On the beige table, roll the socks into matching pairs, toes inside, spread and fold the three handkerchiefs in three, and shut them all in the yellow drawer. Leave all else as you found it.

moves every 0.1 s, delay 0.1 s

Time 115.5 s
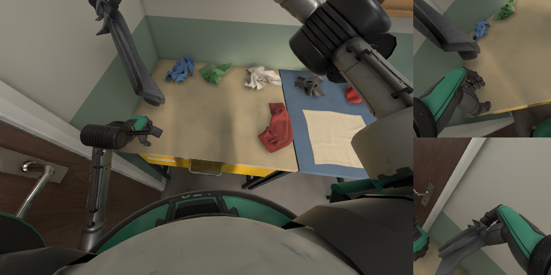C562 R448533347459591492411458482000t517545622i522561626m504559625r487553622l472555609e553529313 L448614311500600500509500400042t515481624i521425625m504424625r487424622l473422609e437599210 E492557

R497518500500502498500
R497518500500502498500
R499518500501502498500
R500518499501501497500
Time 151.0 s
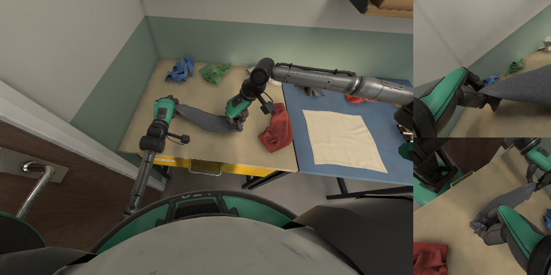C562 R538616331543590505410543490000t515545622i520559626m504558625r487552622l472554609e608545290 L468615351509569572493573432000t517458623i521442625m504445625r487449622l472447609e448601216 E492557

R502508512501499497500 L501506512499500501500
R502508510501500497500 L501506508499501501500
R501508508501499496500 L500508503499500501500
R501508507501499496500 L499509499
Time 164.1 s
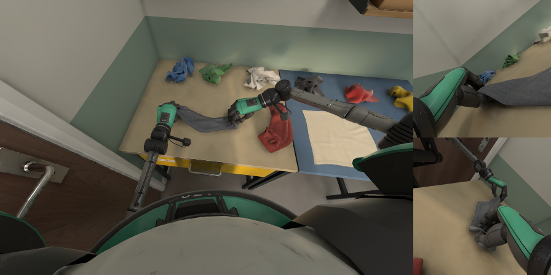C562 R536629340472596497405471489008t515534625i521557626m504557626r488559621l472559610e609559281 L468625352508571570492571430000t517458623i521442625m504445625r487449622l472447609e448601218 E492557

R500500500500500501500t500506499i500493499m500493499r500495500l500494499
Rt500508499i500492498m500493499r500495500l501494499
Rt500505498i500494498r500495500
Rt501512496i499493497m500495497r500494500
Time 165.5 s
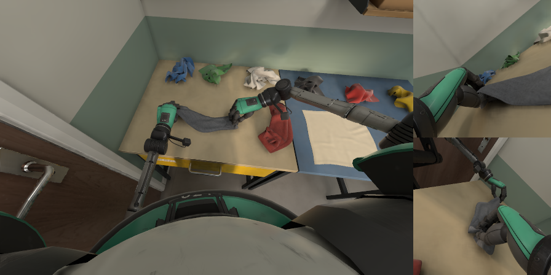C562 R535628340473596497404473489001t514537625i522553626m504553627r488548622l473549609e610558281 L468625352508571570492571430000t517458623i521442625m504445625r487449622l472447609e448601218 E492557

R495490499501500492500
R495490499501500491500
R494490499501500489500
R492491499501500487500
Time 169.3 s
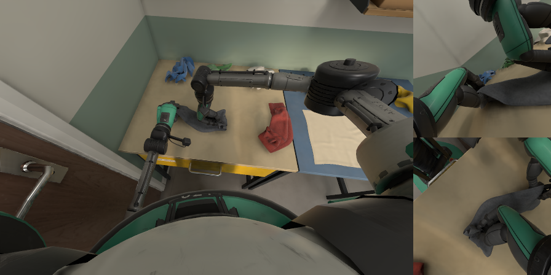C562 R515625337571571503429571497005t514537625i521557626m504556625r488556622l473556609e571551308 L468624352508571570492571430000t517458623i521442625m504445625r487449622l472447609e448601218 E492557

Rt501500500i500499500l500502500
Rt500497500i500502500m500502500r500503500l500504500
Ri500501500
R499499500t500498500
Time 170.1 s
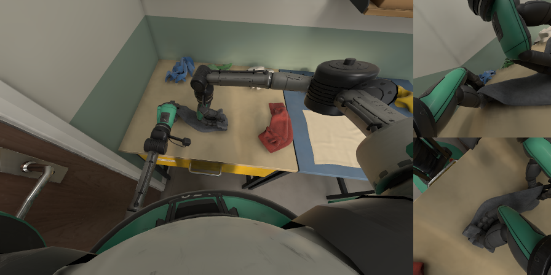C562 R514625337571571503429571497015t515532624i521562625m504562625r488563622l472565609e571551308 L468624351508571570492571430000t517458623i521442625m504445625r487449622l472447609e448601218 E492557

R497497500500500502500t500495500i500505500m500505500r500505500l500505500
R495496499500500504500t500498500i500502500m500502500r500502500l500502500
R493495499500500506500t500496500i500504500m500504500r500504500l500504500
R491495498500500506500t500498500i500502500m500502500r500502500l500502500
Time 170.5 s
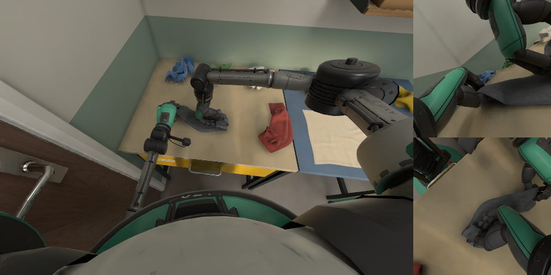C562 R513624337568573503427568497024t515528624i521566625m504566625r488567622l472569609e571551308 L468624351508571570492571430000t517458623i521442625m504445625r487449622l472447609e448601218 E492557

R490494498500500506500t500496500i500504500m500504500r500504500l500504500e503496500
R490494499499500506500t500498500i500502500m500502500r500502500l500502500
R492493499499500506500t500496500i500503500m500503500r500503500l500503500
R495494499500500507500
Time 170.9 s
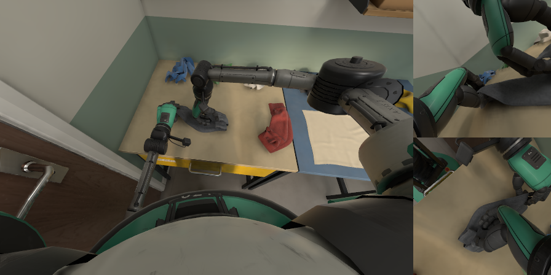C562 R508622337561579503421561496031t515524624i521570625m504570625r488571622l472572609e573550308 L468625352508571570492571430000t517458623i521442625m504445625r487449622l472447609e448601218 E492557

R499493499500500510500t500495500i500504500m500504500r500504500l500504500
R502493500499500514500t500498500i500502500m500502500r500502500l500502500
R505492500499500517500t501495500i500505500m500505500r500505500l500505500
R507492501499501517500t501498500i500502500m500502500r500502499l500502500
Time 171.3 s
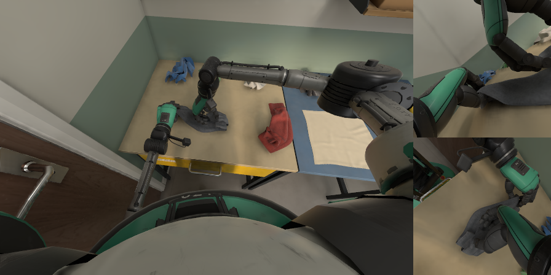C562 R508619337548588502413548496038t514520624i521573625m504574625r488574622l472576610e579551306 L468625352508571570492571430000t517458623i521442625m504445625r487449622l472447609e448601218 E492557

R509491501499501517500t500494500i500506500m500506500r500506499l500506500
R511492501499500517500t500498500i500501500m500501500r500501500l500501500
R513492501499500517500t500493500i500506500m500506500r500506500l500506500
R515492501499500517500t500499500i500501500m500501500r500501500l500501500
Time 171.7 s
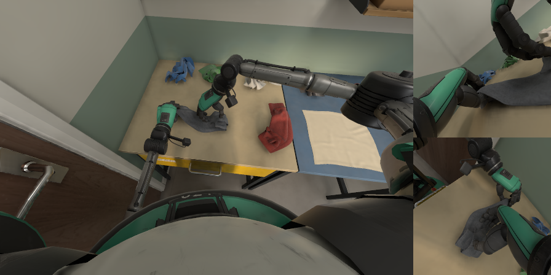C562 R510616337526597501403526496047t515516624i521578625m504578625r487579622l472580610e591552300 L468625352508571570492571430000t517458623i521442625m504445625r487449622l472447609e448601218 E492557

R516491501499500518500t500494500i500506500m500506500r500506500l500506500
R518492502499500517500t500495500i500505500m500505500r500505500l501503500
R513494502499500512500l501504500
hold
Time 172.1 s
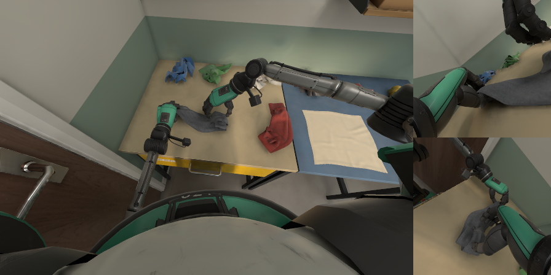C562 R516613338502600500400502496060t515510624i521584625m504584625r487585622l472587610e603552291 L468625352508571570492571430000t517458623i521442625m504445625r487449622l472447609e448601218 E492557

hold
Rl500501499
R500500500l500500499
R504501501500501501500 Lt501478490i500515495m501506498r500499500l500499500
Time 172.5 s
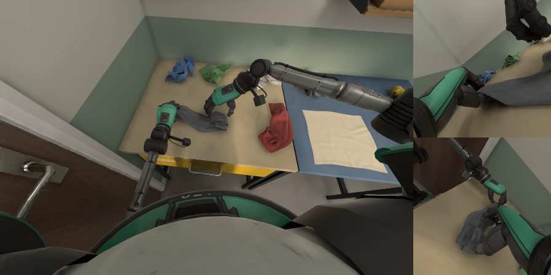C562 R517613338500600500400500496062t515508624i521585625m504585625r487586621l473587610e605552290 L468625352508571570492571430000t517458623i521442625m504445625r487449622l472447609e448601218 E492557

R508502502500503502500t500501500l499500500 L500501500t499492496i500508497m501502499r500496500l500496501
R510503503500503503500l499500500 L500502500t498507500i500499499m500495500r500493499l499492500
R509504503500503503500i500499500m500499500r500499500l499503499 L500502500t497505501i499501500m500498500r500495500l500495500
R509505503500503503500 Lt497511501i500494500m500493500r500492500l500492500
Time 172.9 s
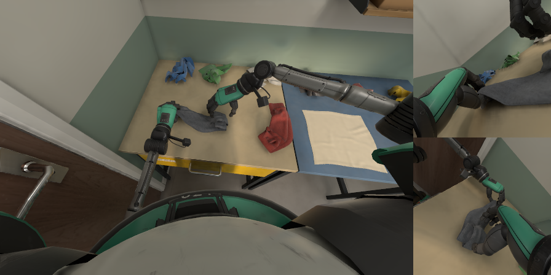C562 R519614339497600500400497499061t515509624i521585625m504585625r487586621l473583611e606552288 L468625352508571570492571430004t516461623i521442625m504442625r487444621l472442609e448601218 E492557

R508505502500503503500l499506498 L500501500t499506501i500497500m500497500r500496500l501496500
R507504502500503503500l499503499 Lt500508500i500493500m500493500r500492500l500492500
R507505501500503503500l499503499 Lt500501500i500498500m500499500r500498500l500498500
R507506500500502503500 L500499498499500500500t500505500i500494500m500494500r500494500l500494500
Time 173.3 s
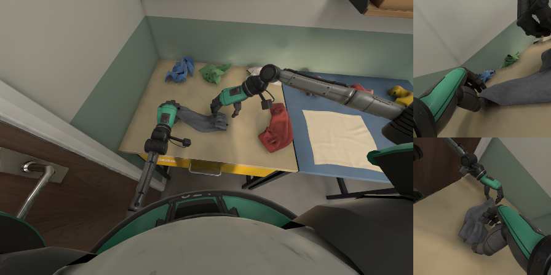C562 R523616340493600500400493503060t515509624i521584625m504584625r487585621l473584611e609553285 L468626352508571570492571430018t515470624i521437625m504436625r487436621l472434609e448601218 E492557

R507507500500501503500 L499499496t500501500i500499500m500499500r500498500l500498500
R507507500500501503500 L497498492498500500500t500505500i500496500m500496500r500495500l500495500
R506508500501500503500e504499496 L496498488498500500500t500502500i500499500m500499500r500499500l500499500
R506508499500500503500 L495496486498500500500t500503500i500497500m500497500r500497500l500497500
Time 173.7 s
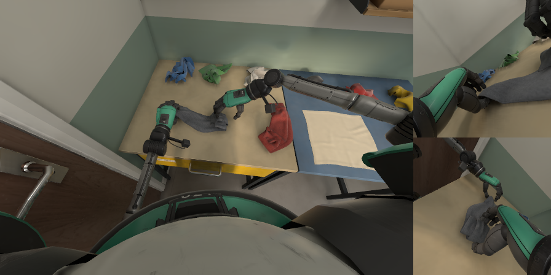C562 R525619340488599500401488505060t515509624i521584625m504584625r487585621l473583611e610554283 L467625349508572569492569428025t515473624i521433625m504433625r487432621l472430609e448601216 E492557

R505508499500500503500 L494496484498500501500r500499500l500499500
R504507500500500503500 L493496484t500502500i500498500m500498500r500498500l500498500
R503507500500500503500 L493496483498500500500
R502506500 L493494484494499500500t501502500i500498500m500498500r500498500l500498500
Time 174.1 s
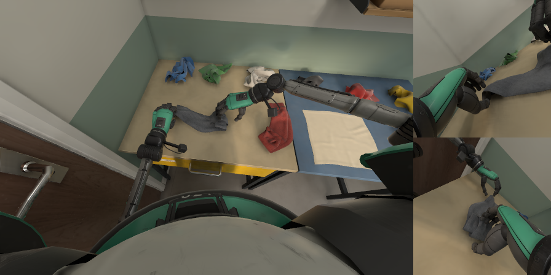C562 R527622340484599501401484505060t515509624i521584625m504584625r487585621l473583611e611554281 L465624343508574567491568427030t514475624i521431625m504431625r487430621l472428609e445600210 E492557

R500505499 L493492485490497500500
R499504500 L492490486487496501500t500502500i500498500m500498500r500498500l500498500
R500504500 L491488487487496501500t500502500l500498500e493499497
R500504500 L490486486487496501500t500502500i500498500m500498500r500498500l500498500e483499501
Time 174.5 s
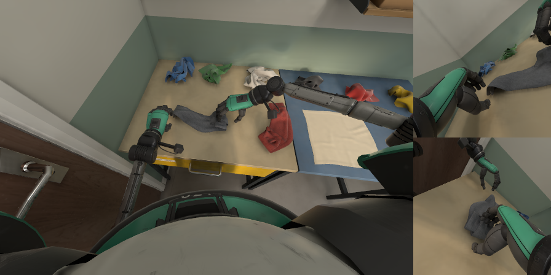C562 R527624340483599501402483505060t515509624i521584625m504584625r487585621l473583611e611555281 L462621336505582556494557418034t515477624i521429625m504429625r487428622l472426609e445599206 E492557

R500503500 L489484485487496501500t500502500e478499504
R500503500 L489482485486496500500t500502500i500498500m500498500r500498500l500498500e478499507
R500502500 L488481485486496500500t500502500e482500509
R500502500 L487480484486496501500t500502500i500498500m500498500r500498500l500498500
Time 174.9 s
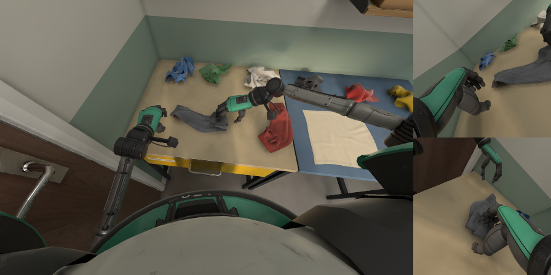C562 R527625340483599501402483505060t515509624i521584625m504584625r487585621l473583611e611556281 L457614329502591540499540409038t515479624i521427625m504427625r487426622l472424609e437599207 E492557

R500502499 L487480484487497501500
L491485489491498501500
L497493495
hold
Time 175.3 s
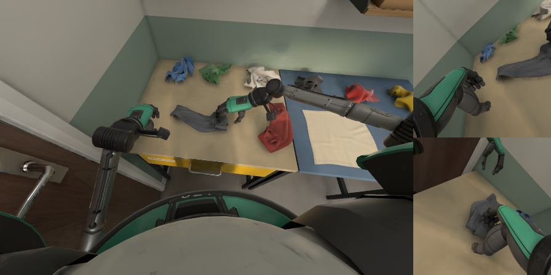C562 R527626339483599500402483505060t515509624i521584625m504584625r487585621l473583611e610556281 L453608323499596526502526404041t515481624i521425625m504425625r487425622l472423609e434599210 E492557

hold
R500503500
R500506500
R500509500
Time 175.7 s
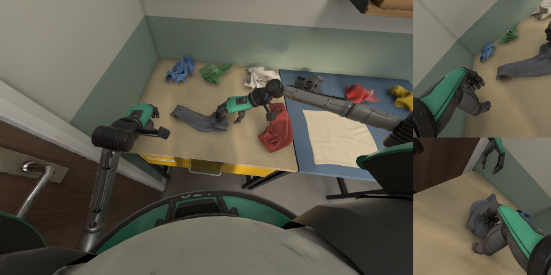C562 R527627339483599500402483505060t515509624i521584625m504584625r487585621l473583611e610556281 L453608323499597526502526404041t515481624i521425625m504425625r487425622l472423609e434599211 E492557

R500508501
R500505500
Rm500499500
hold
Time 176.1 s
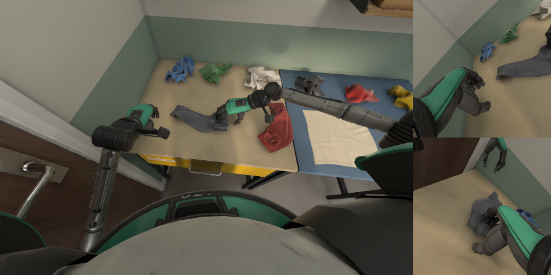C562 R527629340483599501402483505060t515509624i521584625m504584625r487585621l473583611e609558281 L453608323499597526502526404041t515481624i521425625m504425625r487425622l472423609e434599211 E492557

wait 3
R500501500
hold
hold
R499501500500500501500t500503500i500497500m500497500r500497500l499505498
R497500500500500502500t500505500i500498500m500499500r500494500l499499498
R496500500500500502500t501510500i500495500m500498500r500494500l499497498
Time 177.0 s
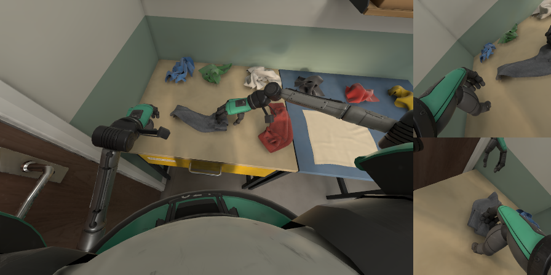C562 R527629340482598501402482505058t515510624i521583625m504583625r487583621l473584611e609558281 L453608323499597526502526404041t515481624i521425625m504425625r487425622l472423609e434599211 E492557

R496500501501500502500t501513500i500494500m500497500r500495500l500495499
R496500501501500502500t501516498i499491499m500495499r500496500l500497499
R496499500500500503500t500511499m500495500r500495500l500496500
R496499500t499497501i500499501m500499501r500498500l500499500
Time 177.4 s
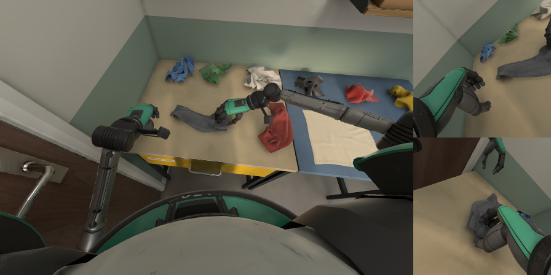C562 R525629340479598501402479504036t516525623i521575625m504578624r487577622l473579609e609559281 L453608323499597526502526404041t515481624i521425625m504425625r487425622l472423609e434599211 E492557

R497500500500500502500t499496501i500497501m500497501r500495500l500495500
R497500500500500502500m500496501
R498500500500500503500t500503500i500494500m500495500r500495500l500495500
R498500501i500495500m500495500r500496500l500496500
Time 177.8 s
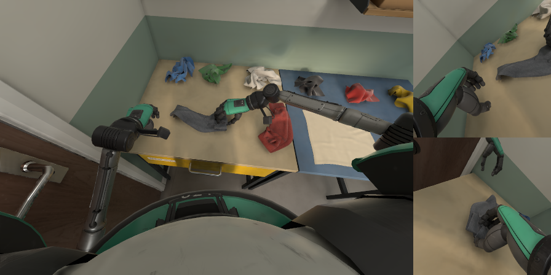C562 R524629340476597501403476504035t515523624i521572626m504574625r487572622l473574609e609560281 L453608323499597526502526404041t515481624i521425625m504425625r487425622l472423609e434599211 E492557

R498500501500500502500t500503500i500494500m500495500r500495500l500495500
R498499500500500502500t500503500m500495500r500496500
R498500500500500502500t500504500i500494500m500495500r500495500l500495500
R498500500500500502500m500495500r500496500
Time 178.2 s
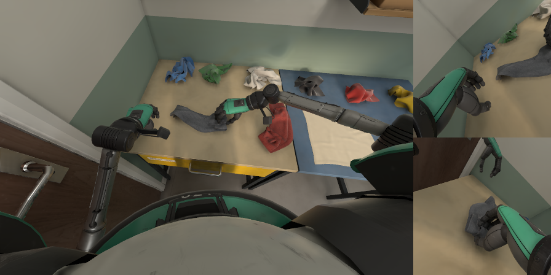C562 R523629340473596501404473504026t515527624i521566626m504568625r488566622l473568609e608561280 L453608323499597526502526404041t515481624i521425625m504425625r487425622l472423609e434599211 E492557

R498500500500500502500t500504500i500495500m500495500r500495500l500495500
R499500500500500503500t500504500m500495500r500496500l500496500
Rt500504500i500495500m500494500r500495500l500495500
R500500500500500502500t500505500m500494500r500496500
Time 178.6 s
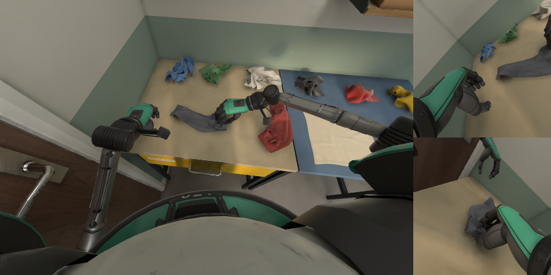C562 R522629340469595501405469504017t515530624i521561626m504563626r487561622l472563609e608562280 L453608323499597526502526404041t515481624i521425625m504425625r487425622l472423609e434599211 E492557

R500500500500500502500t499505500i500493499m500494499r500495500l500495500
R500501500500500502500t499506500i500492499m500494499r500494500l500495500
R500501500500500502500t500507499i500492499m500494499r500494500l500495500
Rt500508499i500492499m500494499r500494500l500495500
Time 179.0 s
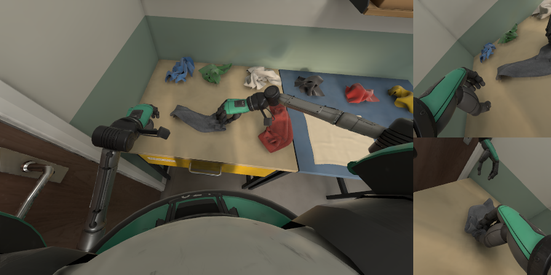C562 R522629340467594501406467504009t515533625i521556626m504558626r487555622l472557609e608562280 L453608323499597526502526404041t515481624i521425625m504425625r487425622l472423609e434599211 E492557

Rt500504499i500492498m500494499r500494499l500495500
Ri500496499m500494500r500494499l500495500
Rm500494500l501496500
Rm500493499
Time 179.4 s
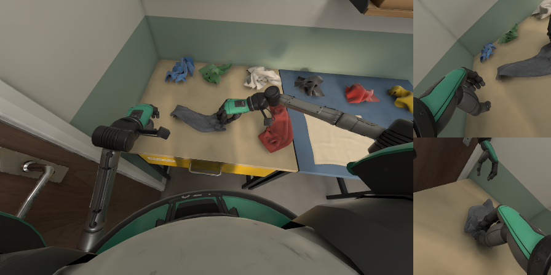C562 R522629340466594501406466504007t515532626i522553626m504554627r487549622l472551609e608563279 L453608323499597526502526404041t515481624i521425625m504425625r487425622l472423609e434599211 E492557

Rt500512497i499493498m500496498
Rt501519494i499489496m500495496
R500502500500500500500t502525492i498486495m501494496
Rm501493496
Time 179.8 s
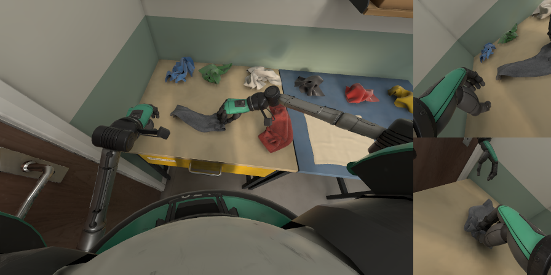C562 R522629340466594501406466504005t515533625i522552626m503553626r487548622l473549609e608563279 L453608323499597526502526404041t515481624i521425625m504425625r487425622l472423609e434599211 E492557

hold
R501501499
hold
R499497500500500497500
R497493500500500494500
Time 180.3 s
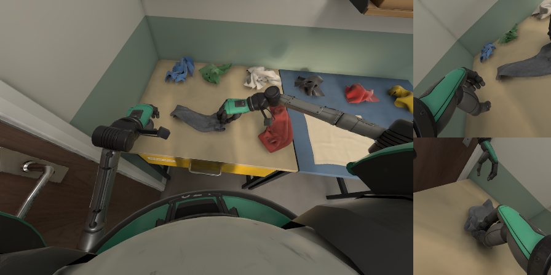C562 R522628340466594502406466504004t515534625i520552626m504553626r487548622l473549609e608563279 L453608323499596526502526404041t515481624i521425625m504425625r487425622l472423609e434599211 E492557

R496489500500500492500
R495488500499500491500
R494488500499500491500e499486511
R493489500499500491500
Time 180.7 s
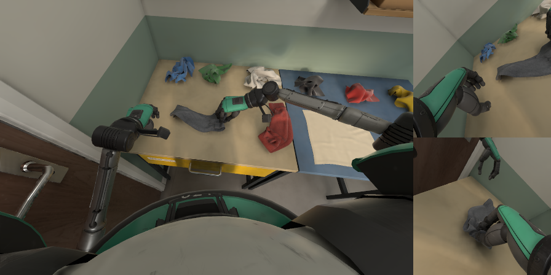C562 R521625340475597501403475504003t515534625i520552626m504553626r487548622l473549609e608559282 L453608323499597526502526404041t515481624i521425625m504425625r487425622l472423609e434599211 E492557

R492489500500501489500
R490489500499502486500
R488489500499503484500
R487489501499504484500
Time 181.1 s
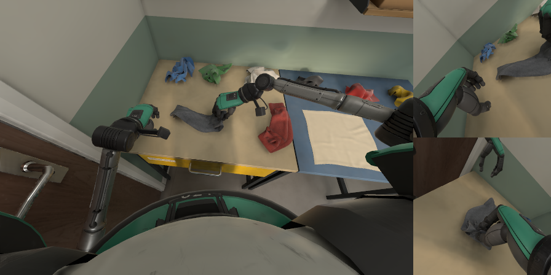C562 R518621340490600500401490506003t515534626i520552626m504552626r487548622l473549609e606554287 L453608323499597526502526404041t515481624i521425625m504425625r487425622l472423609e434599211 E492557

R486490501499504484500
R486490501499503484500
R490493501499502489500
hold
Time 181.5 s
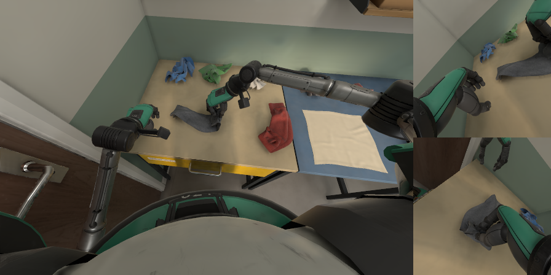C562 R513617340513599498401513511003t515533626i520551626m504552625r487547622l473549609e599551295 L453608323499597526502526404041t515481624i521425625m504425625r487425622l472423609e434599211 E492557

hold
hold
hold
R493498501499501494500
